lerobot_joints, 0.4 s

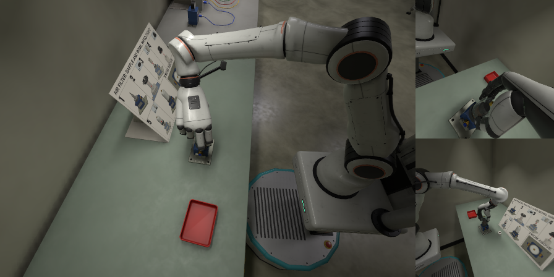R joints 21 30 81 -6 112 -166, 576 -88 113, -1 1 -100, -22 97 1, 42, tips 22 35 177, 34 97 178, 9 99 178, -15 61 79, -31 59 73. Torso joints 486. Base. Camera 543 301 722, 2 -53 -85, -100 -5 1
{"j1.pos": 20.8, "j2.pos": 29.7, "j3.pos": 81.2, "j4.pos": -6.4, "j5.pos": 112.2, "j6.pos": -165.6, "grip.pos": 31, "thumb_x.pos": 21.6, "thumb_y.pos": 34.8, "thumb_z.pos": 176.5, "index_x.pos": 34.5, "index_y.pos": 97.3, "index_z.pos": 177.9, "middle_x.pos": 9.1, "middle_y.pos": 98.6, "middle_z.pos": 177.9, "ring_x.pos": -14.6, "ring_y.pos": 60.5, "ring_z.pos": 79.3, "little_x.pos": -31.2, "little_y.pos": 59.2, "little_z.pos": 72.5, "t1.pos": 485.7, "forward.pos": 0.0, "left.pos": 0.0, "turn_left.pos": 0.0}

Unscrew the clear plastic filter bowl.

{"j1.pos": 21.1, "j2.pos": 29.0, "j3.pos": 82.3, "j4.pos": -4.3, "j5.pos": 109.9, "j6.pos": -162.3, "grip.pos": 38, "thumb_x.pos": 21.9, "thumb_y.pos": 28.8, "thumb_z.pos": 176.5, "index_x.pos": 34.7, "index_y.pos": 103.8, "index_z.pos": 177.9, "middle_x.pos": 9.1, "middle_y.pos": 104.7, "middle_z.pos": 177.9, "ring_x.pos": -14.7, "ring_y.pos": 59.5, "ring_z.pos": 80.3, "little_x.pos": -31.2, "little_y.pos": 58.2, "little_z.pos": 73.5, "t1.pos": 485.6, "forward.pos": -0.1, "left.pos": 0.1, "turn_left.pos": 0.0}
